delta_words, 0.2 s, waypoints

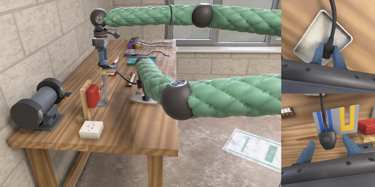R -205 403 1144, -2 100 0, -6 0 -100, 72. L 12 616 1121, 6 98 20, 18 19 -97, 24. Camera 647, -2 47 88, 100 4 0

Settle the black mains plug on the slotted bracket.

R left 2 down 21 away 1 tipaway 0 L right 0 tipaway 0 close 24
